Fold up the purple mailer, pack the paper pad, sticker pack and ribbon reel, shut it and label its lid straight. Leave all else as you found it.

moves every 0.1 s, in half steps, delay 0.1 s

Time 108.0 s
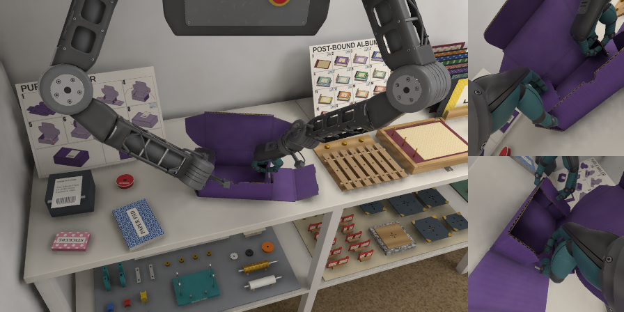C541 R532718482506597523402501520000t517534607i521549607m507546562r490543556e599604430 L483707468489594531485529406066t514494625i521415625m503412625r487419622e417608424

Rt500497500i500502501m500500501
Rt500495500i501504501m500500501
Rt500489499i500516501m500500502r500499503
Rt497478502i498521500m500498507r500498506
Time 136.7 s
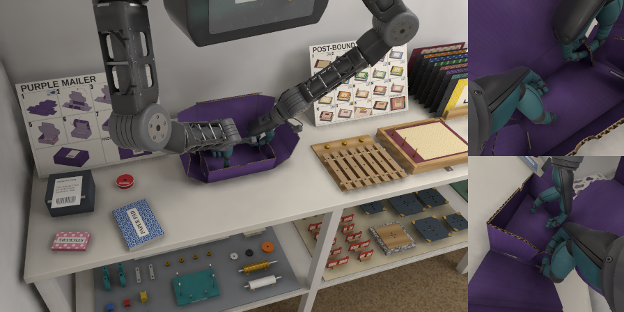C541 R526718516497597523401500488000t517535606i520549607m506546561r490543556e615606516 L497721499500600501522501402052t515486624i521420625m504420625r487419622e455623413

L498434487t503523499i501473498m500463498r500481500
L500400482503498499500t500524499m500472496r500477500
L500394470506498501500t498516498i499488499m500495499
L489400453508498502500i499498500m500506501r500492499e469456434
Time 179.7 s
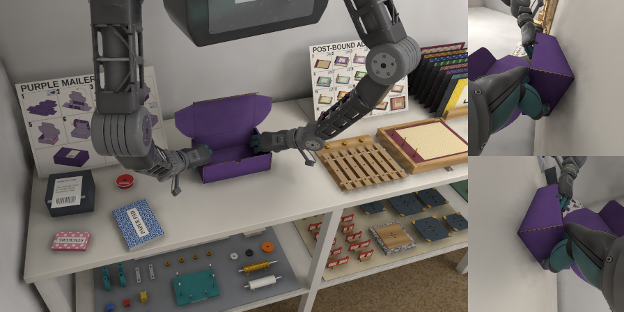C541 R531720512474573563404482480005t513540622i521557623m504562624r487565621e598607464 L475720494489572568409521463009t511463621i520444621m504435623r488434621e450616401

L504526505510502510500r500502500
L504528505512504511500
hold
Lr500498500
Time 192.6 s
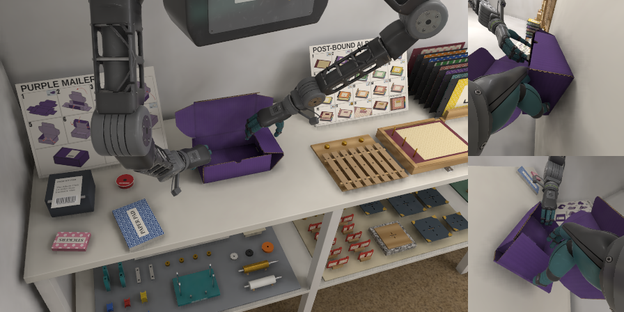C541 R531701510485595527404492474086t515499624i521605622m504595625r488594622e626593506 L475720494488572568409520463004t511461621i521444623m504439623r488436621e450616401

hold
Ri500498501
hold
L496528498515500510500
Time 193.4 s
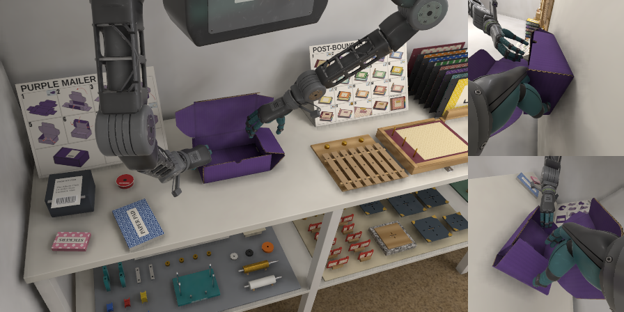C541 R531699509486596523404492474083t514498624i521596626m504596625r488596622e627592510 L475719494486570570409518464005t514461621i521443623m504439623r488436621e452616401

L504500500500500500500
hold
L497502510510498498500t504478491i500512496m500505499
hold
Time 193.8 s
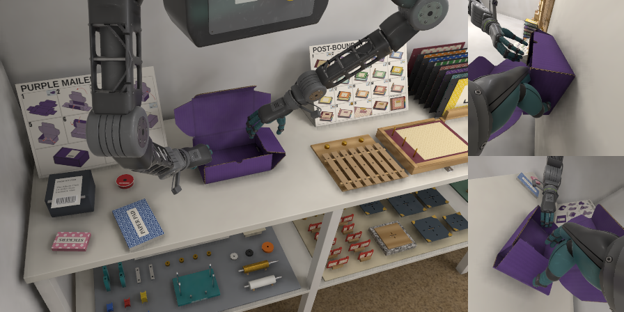C541 R532699509486596523404492474083t514498624i521596626m504596625r488596622e627592510 L475719494486573568409517463005t514460621i521442624m504438623r488436621e448616400

Lt504478490i499512495m501506498
Lt504477490i499512495
Lt504480491i499511495m500506498
L499504502504502497500t503484494i499508497m500504499r500503499
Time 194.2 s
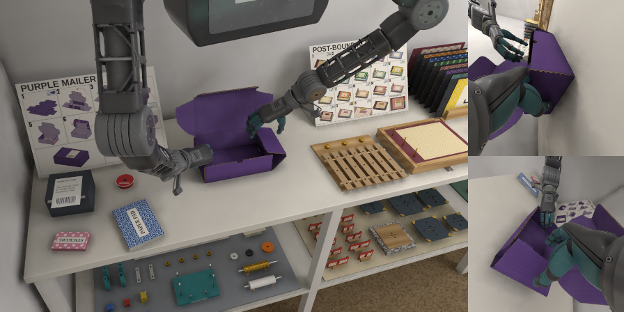C541 R532699509486596523404493474083t514498624i521596626m504596625r488596622e627592510 L476719494486570570408517464004t514460622i521443624m505439624r488435621e452616400

L499504502502504492500t502488496i499506498m500503500
L499506502502504492500t502490497i499505499m500502500r500502499
L497506501504502493500t502491497i500504499
L497510501505500496500t503492497i500503499m500501499r500501500
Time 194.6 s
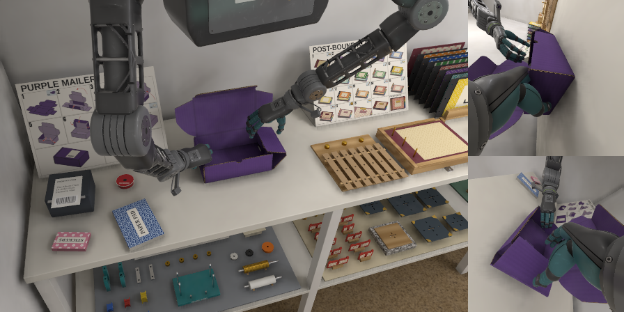C541 R532699509486596523404493474083t514498624i521596626m504596625r488596622e627592510 L476719494491571570409522466006t514461623i521443624m504439624r487435621e449617401

L497512501507500499500t503492498i500502499
L499514502t503493498
L500518500507500504500t502494498m500501500
L498520499508500506500t502494498
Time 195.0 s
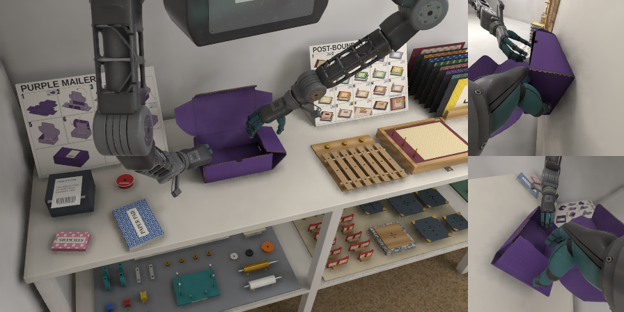C541 R532699509486596523404493474083t514498624i521596626m504596625r488596622e627592510 L476719494492570571409524465006t514462623i521443624m504438624r487435622e450617402

L498522499510500507500i500501500
L496524500510500507500t503494499
L496524500510500510500
hold
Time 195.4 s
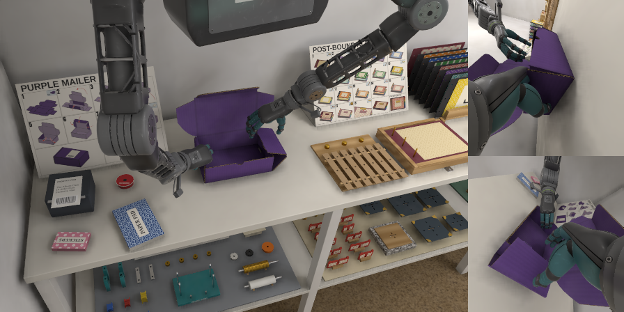C541 R532699509486596523404492474083t514498624i521596626m504596625r488596622e627592510 L477720494489570570410523463007t513463623i521443624m504439624r487435622e452617402

L494524499
hold
hold
R505500503497500501500t501502500m500499500r500499500
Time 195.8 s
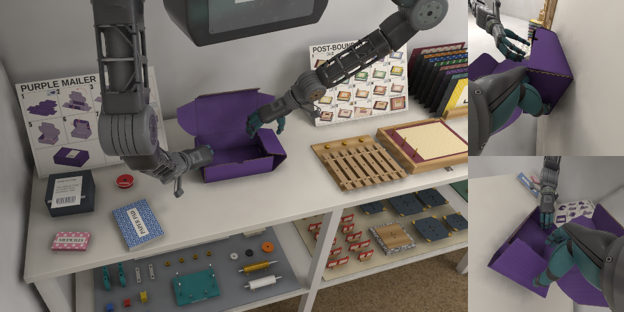C541 R532699509486596523404492474083t514498624i521596626m504596625r488596622e627592510 L477720494489570570410522463007t512463623i521443624m504439624r487435622e453617402

R527500517489504508500t501513500i500489500m500488500r500488500
R551502532478506516500
R560508532472502523500t500512500i500490500m500488500r500488500
R550514524473498529500t500504500i500490500m500495500r500495500
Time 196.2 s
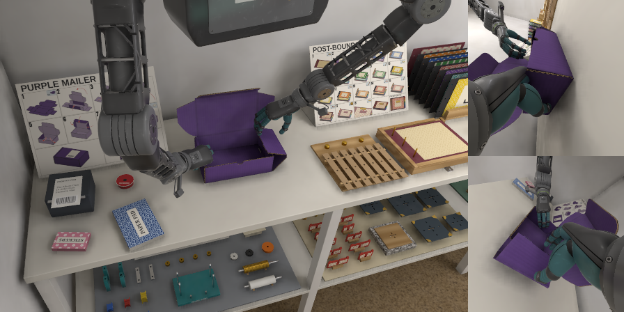C541 R538699512479597513404482478061t516509624i521586626m504585625r488586622e628588513 L477720494489570570410522463007t512463623i521443624m504439624r487435622e453617402

R535526514475496530500t500504500i500496500m500495500r500495500
R517534507478496529500t500503500i500496500m500496500r500496500
R497538501479494532500t500504500i500498500
R484534496481494531500t500505500i500495500r500498500
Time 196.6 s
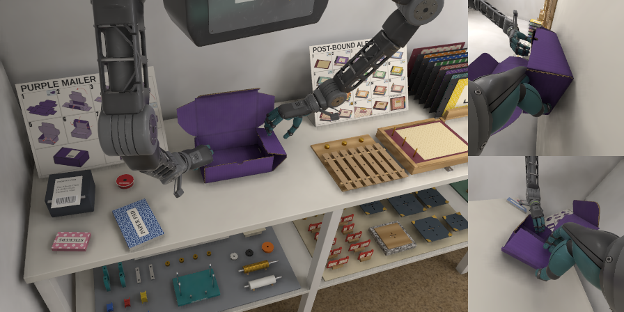C541 R543706514455589494413455481049t515515624i521579626m504579625r488579622e624594516 L477720494489570570410522463007t512463623i521443624m504439624r487435622e453617402

R472516494488496523500t500501500i500498500
R464500490493498512500
R467492489500498500500
R472488492503500490500
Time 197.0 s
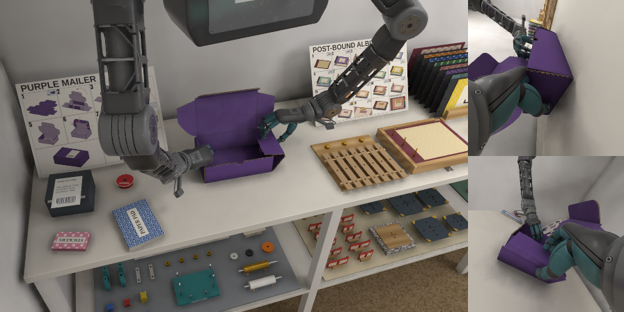C541 R536707512446583488419444482047t515515624i521577626m504578625r488578622e619601516 L477720494489570570410522463007t512463623i521443624m504439624r487435622e453617402

R479490493505500482500
R477494492505500478500t499501500
R478502495507500479500t499502500
R482510495508502481500
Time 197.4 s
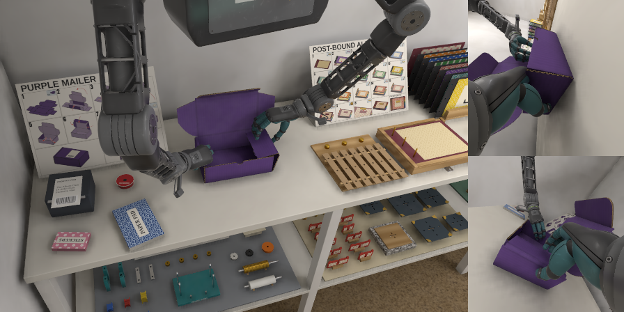C541 R531706511459591491411458480048t515514624i521577626m504578625r488578622e621599518 L477720495489570570410522464007t512463623i521443624m504439624r487435622e453617402

R485518494508502481500
R487520495509502480500t500502500
R488520496513502480500t500503500
R491520495513502484500
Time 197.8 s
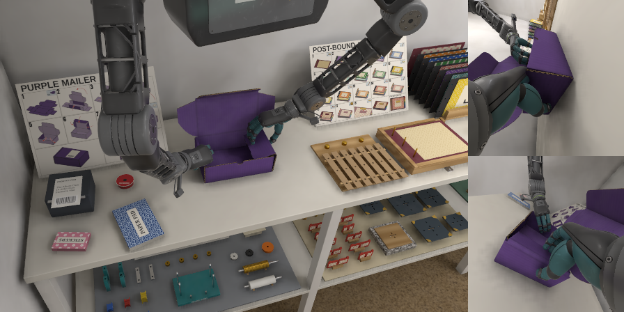C541 R529710511471596497407471480048t514515624i521577626m504578625r488578622e620600519 L477720495489570570410522464007t512463623i521443624m504439624r487435622e452617402

R496514495507502490500t501503500
hold
R502500501i500501499
hold
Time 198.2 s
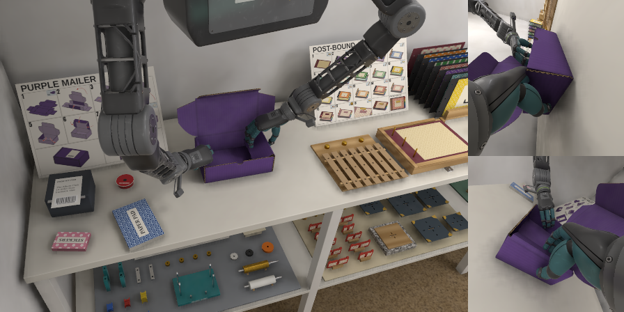C541 R528712510477597502405477479046t515516624i521577626m504578625r488578622e618601519 L477720494489570570410522464007t512463623i521443624m504439624r487435622e452617402

R502502501501500498500t501501500i500495500m500495500r500495500
R500508504507500495500i500496500
R499512506515502490500t501500500i500496500m500495500r500495500
R499514502521502491500i500501500m500495500r500495500
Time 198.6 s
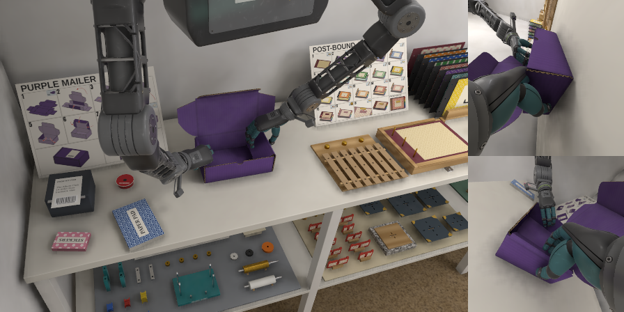C541 R528713511479598505404481479043t515516625i521574625m504574625r488574622e618601519 L477720495489570570410522464007t512463623i521443624m504439624r487435622e452617402

R503514499523504494500t499500500m500495500r500495500
R505514498523504499500t500506499i500498500m500499500
R509512500523504503500t500508499i500495499m500500499
R511512501524504506500t500508499i500494499m500499499r500498500
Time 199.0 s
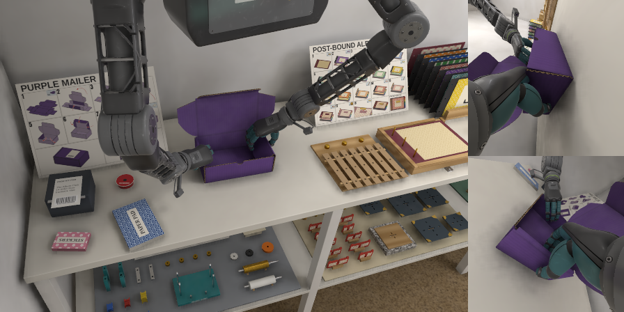C541 R529716511482596521403487479039t515518624i521574625m504571625r488569622e618603507 L477720495489570570410522464007t512463623i521443624m504439624r487435622e452617402

R513512500525504509500t500506499m500497499r500498500
R511512501524504510500t500505500i499495500r500498500
R511510501521504511500t500506499i499495500m500497500r500498500
R511508501520504513500t500506499i500494499m500497500r500497500
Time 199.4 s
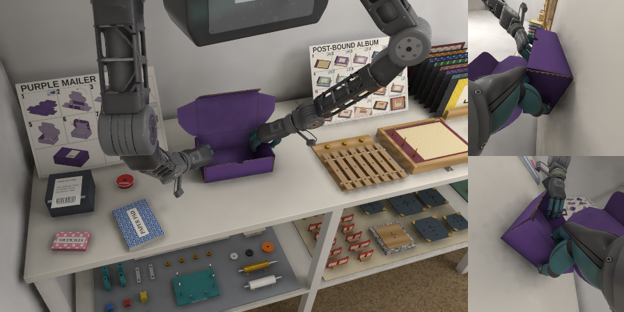C541 R531718512477590537404484479028t516526623i521569625m504569624r488567622e614604484 L477720495489570570410522464007t512463623i521443624m504439624r487435622e452617402

R511506501518504514500t500507499i500494499m500496500r500496500
R507504499518504514500t500507499i500494499m500495500r500498499
R504502502511504508500t501507498i500494499m500496499r500497499
R502500501504502505500t500507498i500494499m500495499r500497499 L493522496
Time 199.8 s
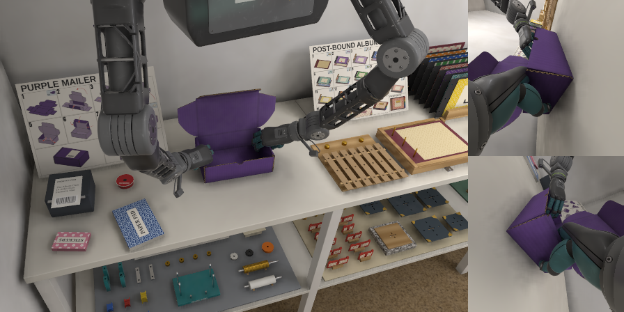C541 R532719512470582549405478479016t516533622i521563624m504565625r488565622e605606470 L477720495489570570410522464007t513462623i521443624m504438624r487434622e452617403

R502500501t501509498i500494499m500495499
Rt501509498r500497499
Rt501510497i500496499m500496499r500497499
R500500500t501512496i500495499m500496499r500497499 L502500501500500500500
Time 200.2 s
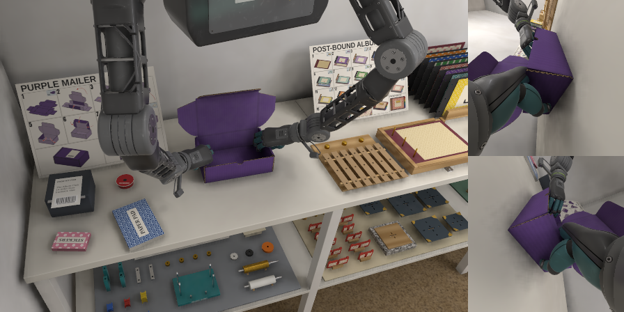C541 R532719512469581550405477479009t516536622i521558623m504561624r488563621e604606469 L477720495489570570410523464007t512462623i521443624m504438624r487434622e452617402

Rt501513496m500495499
Rt501513496i499495499m500495499r500497499 Lt504493498i500502499
Rt502515495i499494499m500495499r500496499 L502502501
Rt502517494i499493498m500493498 Lt503493498
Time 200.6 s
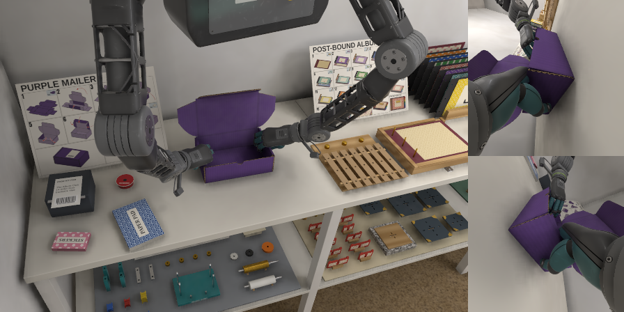C541 R533719512469581550405477479006t515537622i521556624m504559625r487563621e604606469 L477720494490572569410522463007t513463623i521443624m504438624r487435622e451617402

R498500499503500504500t503518493i500492497 L500508500505502503500t504486495i500505498m500503499r500503499
R496502498510502507500t503520492i500491496m500492497r501496499 L496518498511502506500t505476490i499511496m500506498r500504499
R496504498510504507500t503522491i500490496r501495499 L497522496511502506500t505473488i499512496m500507498
R496502500t503523490m501492496 L496522495t506473488i499511496r500504499
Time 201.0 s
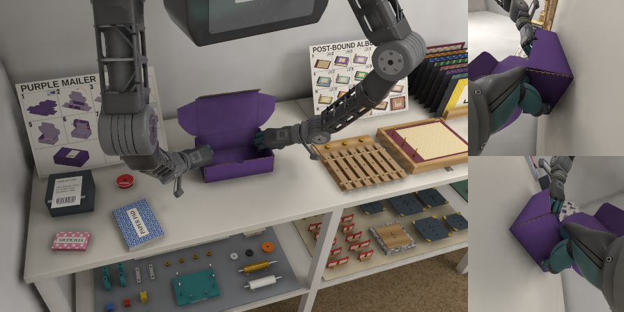C541 R533719512467578554406475479005t515537622i521555624m504558625r488562622e601607467 L477720495489570571410523464005t512462623i521445624m504440624r487435622e453617403

Rt504524489
Rt504525489i499490496m501491496r500494498
Li500511495
R498500499504502502500t503519492i499493497m500493497r500495498
R500500500508502502500t503516495i499496499m499494498
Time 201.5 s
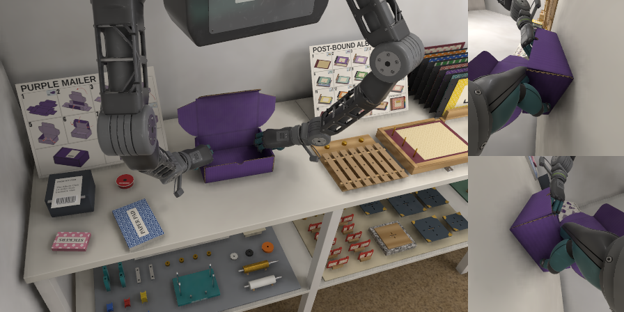C541 R532719512467578554406475479004t515537623i521555624m505558625r487562622e600607467 L477720495489571570410523464004t512462623i521445624m504440624r487436622e452617403

R503502499511504501500t502513496i500497499m499495498r501496499
R500502500511504501500t502511497i500498500m500495498
R500504500508504502500t502509497i500498499e488506496
R500508500508502502500t502508498i500499500m501496498
